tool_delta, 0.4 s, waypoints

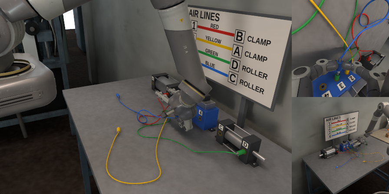R 132 506 876, -8 76 65, -45 -61 65, 6, tips 0 -18 158, 30 129 152, 0 12 160, -30 119 162. Base. Camera 560, 0 43 90, 100 0 0

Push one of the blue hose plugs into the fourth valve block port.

R471461492497498510494t500512493i500500500m500481488r500500500 B500500500
